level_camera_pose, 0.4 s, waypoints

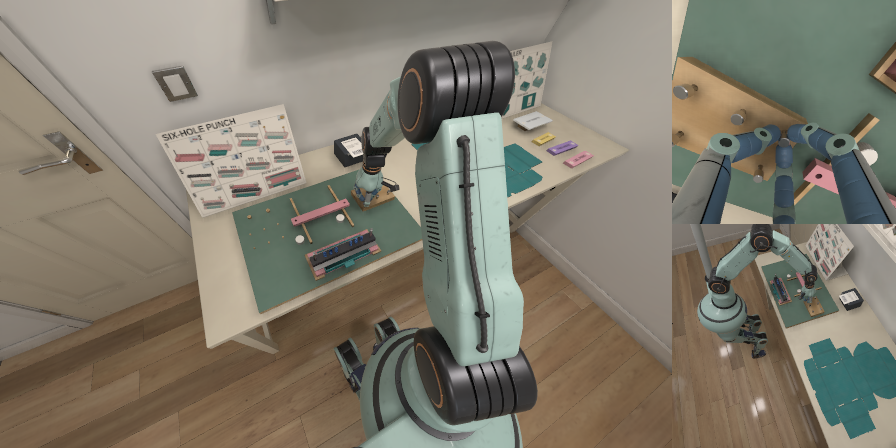R 111 632 538, -1 100 0, -90 0 -43, 10, tips 0 -13 147, 11 6 147, -11 7 147. Base. Head -26 56. Camera 1469, 0 83 56, 100 0 0
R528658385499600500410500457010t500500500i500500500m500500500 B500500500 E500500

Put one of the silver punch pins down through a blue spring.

R528655385499600500410500457000t500506496i492495495m505497496 B500499500
